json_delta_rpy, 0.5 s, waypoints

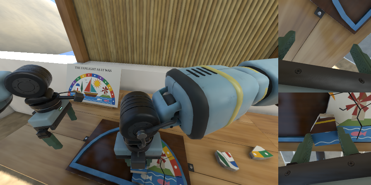R 353 17 84, 0 0 -100, 6 -100 0, 49. L 427 298 111, 0 0 -100, -97 -22 0, 110. Base. Camera 229 6 426, 83 6 -55, 7 -100 0

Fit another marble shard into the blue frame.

{"right": {"position": {"x": -3.9, "y": 45.2, "z": -10.3}, "rotation": {"roll": 0.1, "pitch": -0.3, "yaw": -9.0}, "grip": 0.23}, "left": {"position": {"x": -0.1, "y": -0.2, "z": 0.2}}, "base": {"forward": -0.1, "left": 0.0, "turn_left": 0.0}}
